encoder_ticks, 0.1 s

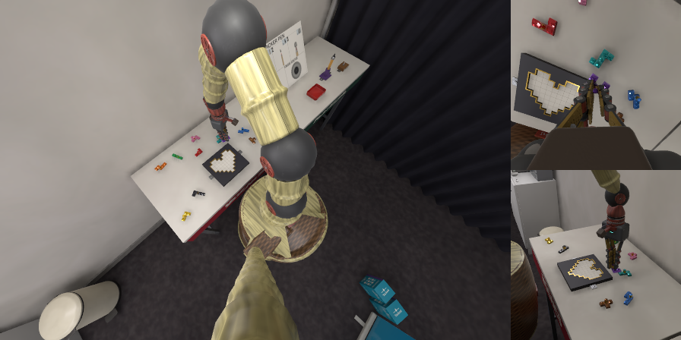R joints 10 14 32 105 0 29 -39, 508 -84 78, 0 0 -100, 48 -88 0, 9. Torso joints 243. Camera 19 151 889, 26 -25 -93, -69 -73 0
2162,2206,2411,3241,2050,2382,1606,9,243

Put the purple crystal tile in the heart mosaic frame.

2153,2191,2418,3258,2046,2373,1396,0,243
